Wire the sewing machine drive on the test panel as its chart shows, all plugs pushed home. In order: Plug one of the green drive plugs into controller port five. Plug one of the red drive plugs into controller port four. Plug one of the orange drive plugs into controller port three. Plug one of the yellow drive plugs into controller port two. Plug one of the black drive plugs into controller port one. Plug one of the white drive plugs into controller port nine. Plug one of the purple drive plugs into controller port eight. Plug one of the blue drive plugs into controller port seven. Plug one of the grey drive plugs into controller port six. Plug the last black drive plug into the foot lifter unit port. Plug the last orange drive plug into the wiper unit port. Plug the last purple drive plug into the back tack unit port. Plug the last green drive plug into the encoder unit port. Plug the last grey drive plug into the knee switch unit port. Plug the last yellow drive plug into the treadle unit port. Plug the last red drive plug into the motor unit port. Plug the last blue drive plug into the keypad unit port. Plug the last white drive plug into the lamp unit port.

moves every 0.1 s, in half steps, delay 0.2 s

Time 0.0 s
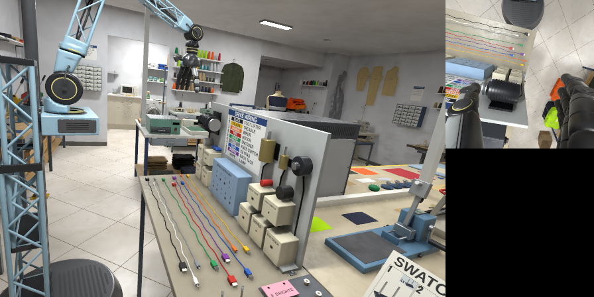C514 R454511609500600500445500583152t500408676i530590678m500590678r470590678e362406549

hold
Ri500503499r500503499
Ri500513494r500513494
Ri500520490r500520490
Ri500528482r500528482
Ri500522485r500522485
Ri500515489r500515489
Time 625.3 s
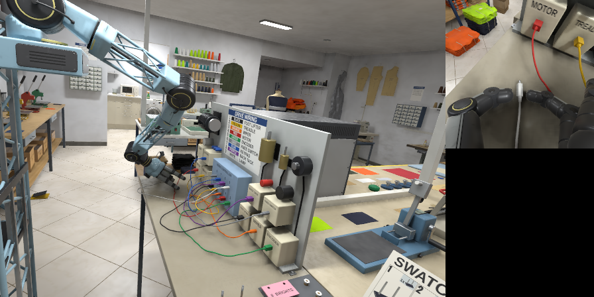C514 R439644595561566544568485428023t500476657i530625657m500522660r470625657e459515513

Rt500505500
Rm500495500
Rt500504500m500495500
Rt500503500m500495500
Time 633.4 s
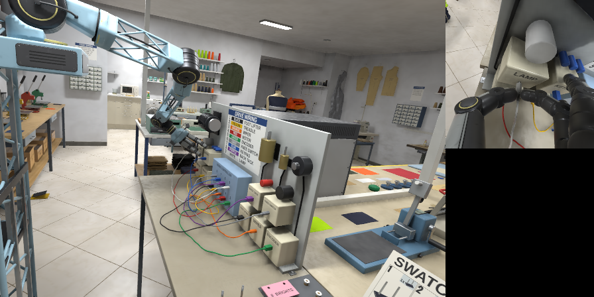C514 R470603616578563508540460418004t500484660i530594677m500511662r470595677e459490529

Rt500516489m500475483
Rt500506497m500491495
Rt500499500m500499500
Rm500501500
Rt500499500
Rt500498500m500502500
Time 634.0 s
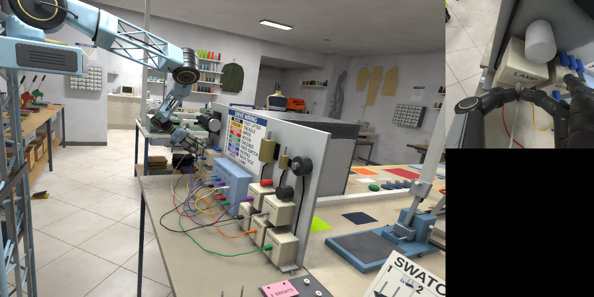C514 R470603616578563508540460418004t500483660i530594677m500511662r470595677e459490529

Rt500496500m500504500
Rt500494499i500510495m500507499r500510495
Rt500494499i500517491m500508499r500517491
Rt500497499i500523486m500506499r500517490
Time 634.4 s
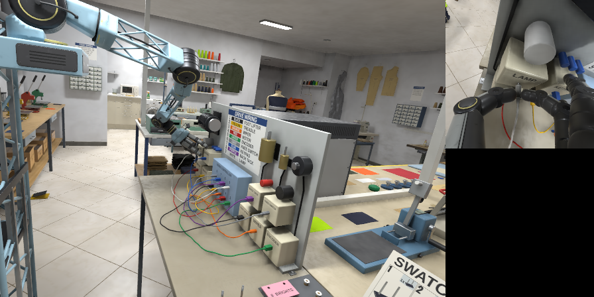C514 R471603616578562507540460418008t500482660i530594677m500513662r470595677e459490528

Rt500499499i500519487m500503499r500514491
Ri500513490r500507494
Ri500508493r500508494
Ri500505496
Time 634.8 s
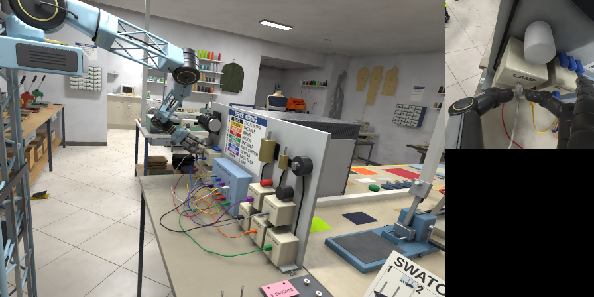C514 R471603616578562507540460418020t500477659i530616665m500520661r470611668e459490529

Ri500503497
Rt500501500r500505496
Rr500505495
R498500501501502502500r500505495
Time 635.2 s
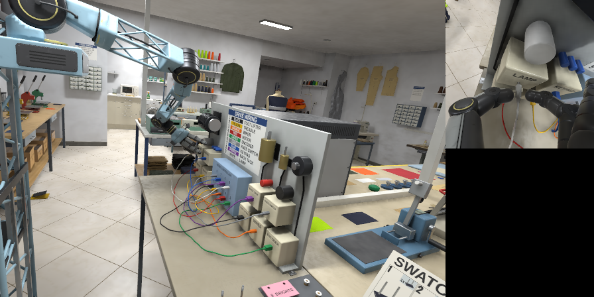C514 R471603616578562507540460418020t500477658i530625657m500520660r470618663e459490529

R497500500500504503500i500503497r500505496
R497502500500506503500i500503497
R499502498500506503500i500503497
R499502498500506503500i500503497r500504496
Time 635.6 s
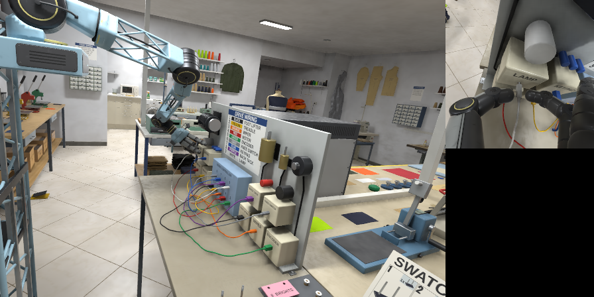C514 R470603616577563507539460417019t500478658i530619662m500520660r470619662e459490529

R499500498500506503500i500503497
R497500500500506503500
R497502500500506503500r500504496
R497502500500506503500r500503497
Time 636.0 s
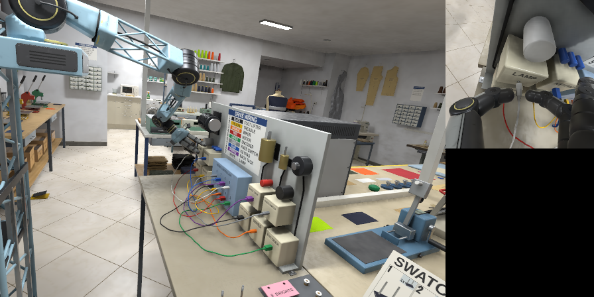C514 R470604616576565503536461416019t500478658i530617664m500520660r470622659e458491529

R496502498500506503500
R499500498500506503500i500506495
R499502498498506504500
R499502498498506504500r500503497
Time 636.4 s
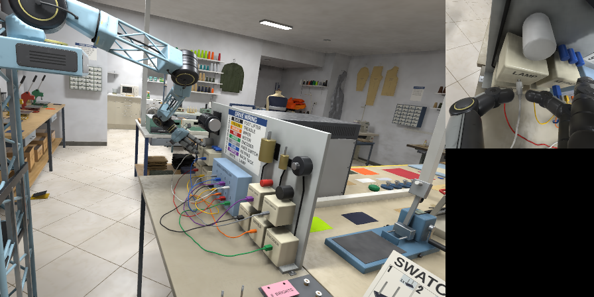C514 R469604616575566500534461414019t500478658i530616665m500520660r470621661e458492530

R497502500500506503500i500505496
R497500500500506503500i500505496
R499500498501506504500i500505496r500503497
R499500498501506504500i500504496
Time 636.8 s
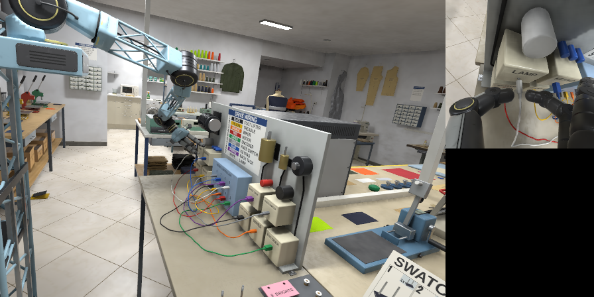C514 R469604615573568496531461413019t500478658i530619662m500520660r470620662e457493530

R499502498500506503500i500503497r500503497
R497500500500506503500r500506494
R497500500500506503500r500507494
R499500498500506503500
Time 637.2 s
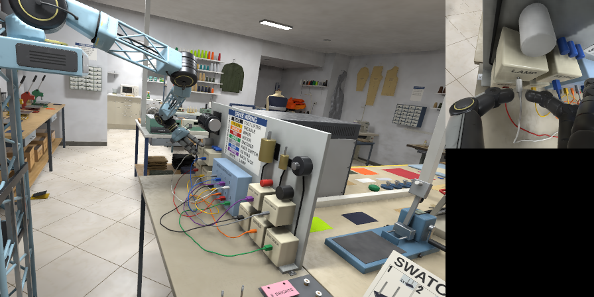C514 R469605615572570493528462412019t500478658i530623658m500520660r470618663e457493530

R499502498500504503500r500503497
R499502498500504503500r500503497
R498502497500506503500r500502498
R498502497501506504500
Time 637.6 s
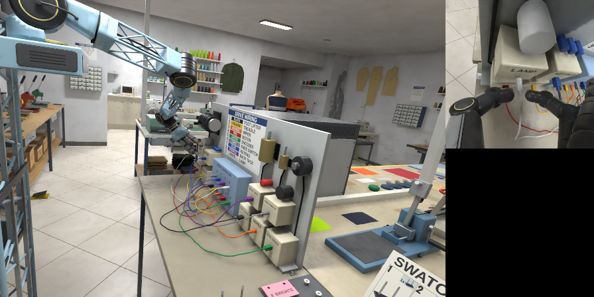C514 R468605615570571490526462411019t500478658i530624657m500520660r470623659e456494531

R497502500501506504500r500505496
R499500498500506503500
R497500500500506503500
Rr500501499
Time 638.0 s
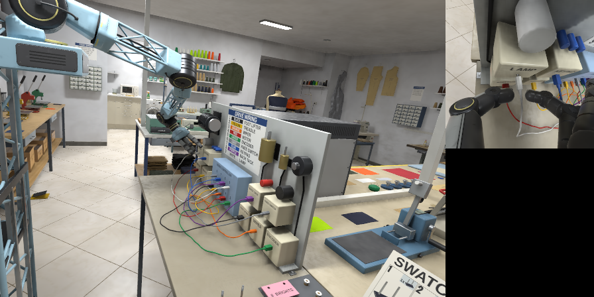C514 R468605614567573487523463410019t500478658i530624657m500520660r470622659e456495530

hold
hold
R504504495
R506508491
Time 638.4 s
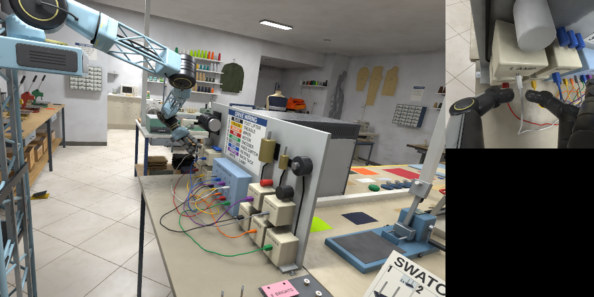C514 R467606614566574485521463409019t500478658i530624657m500520660r470625657e456495531

R506508491
hold
hold
hold
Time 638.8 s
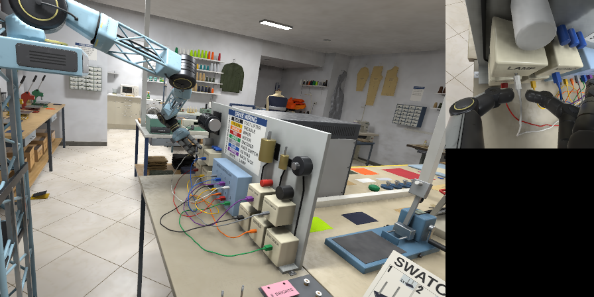C514 R468607613566573485521463409019t500478658i530624657m500520660r470625657e456496530

R499498498t500504500m500496500
R499496498t500505500m500495500
Rm500495500
Rt500504500m500495500
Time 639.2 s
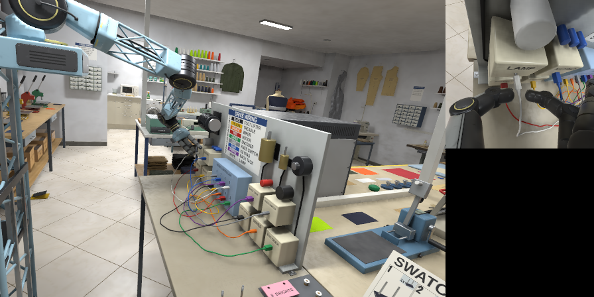C514 R468607613566573485521463409018t500478658i530624657m500520660r470625657e456496530

R502500499t500499500m500495500
R503500500m500495500
R503498500m500495500
R502496503m500495500
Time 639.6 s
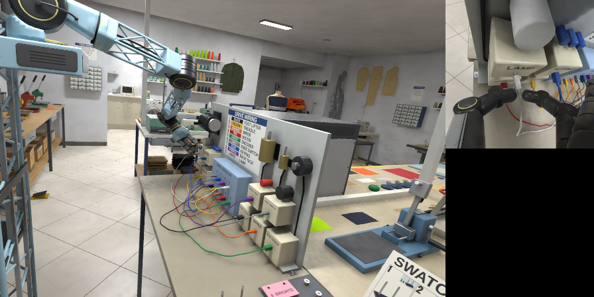C514 R468606613566574485521463409008t500482659i530624657m500513660r470625657e456495530

R506494505t500508496i500497502m500490494r500497503
R509494506t500515492i500493506m500481487r500493506
R512494504t500520489i500493506m500476482r500493506
R517494503t500521487i500492506m500473480r500492506
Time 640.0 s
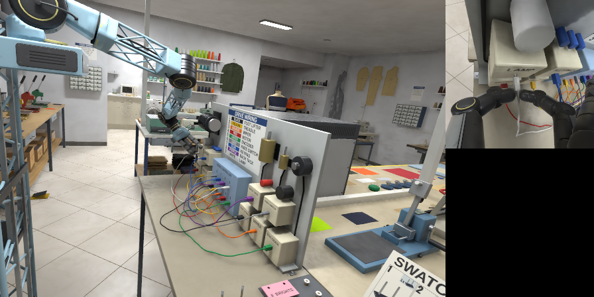C514 R469606614566574485521463410005t500480659i530624657m500508660r470625657e456495530

R519496503i500492506r500492506e502504496
R521496502t500521487i500492506r500492506
R524498503i500492505r500492505
R524498503i500492505r500492505
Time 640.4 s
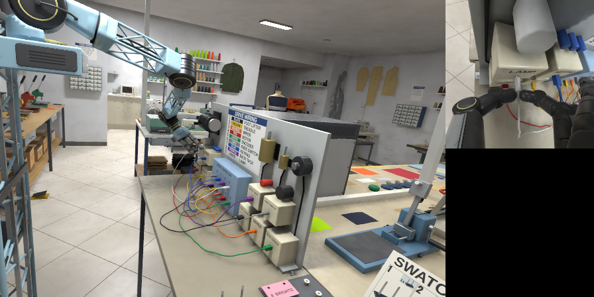C514 R469606615566574486522463410003t500482658i530615665m500509660r470615665e456495530

R526500502i500492505r500492505
R524500500i500492505r500492505
Rt500519489i500492504r500492504
R519496499
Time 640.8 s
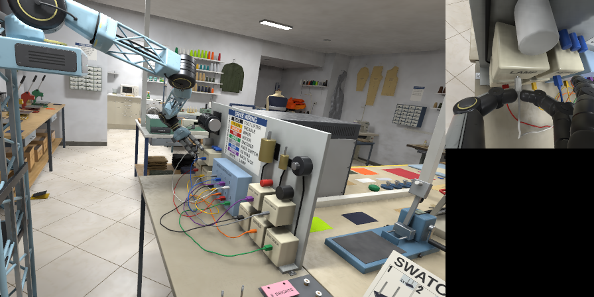C514 R469606615566574486522463410002t500484657i530606671m500509660r470606671e456496530

R509492499
R505492497i500496502r500496501
R503494498
hold
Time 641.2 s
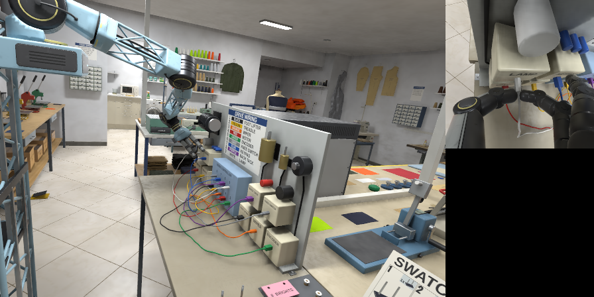C514 R470606615566574486522463410002t500484658i530597675m500509660r470598675e456496530

hold
R505496497
Rt500517489i500503498m500476482r500503499
Rt500507495i500515492m500490491r500514493
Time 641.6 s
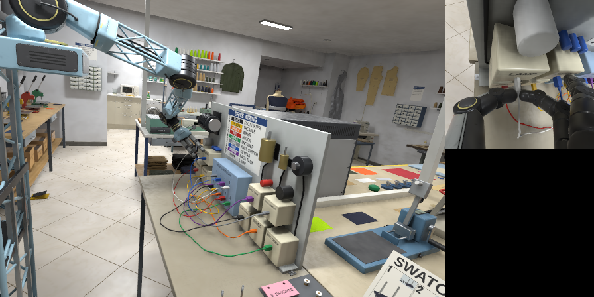C514 R470606615566574486522463410001t500484658i530594677m500508660r470595676e456496530

Rt500495501i500524486m500508499r500519490
Rt500491500i500522486m500515500r500522486
Rt500490500i500516489m500517501r500519487
Rt500490500i500510492r500513490
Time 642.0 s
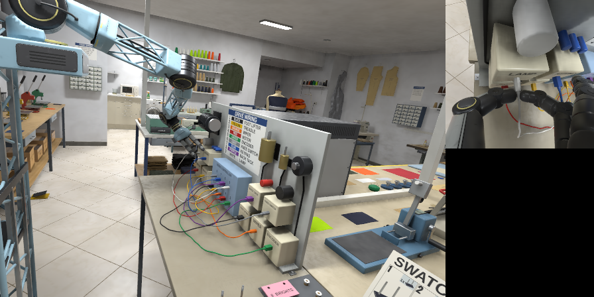C514 R470606615566574486522463410006t500482658i530612667m500511658r470609669e456496530

Rt500496500m500504501
Rt500499500
Rt500501500
hold
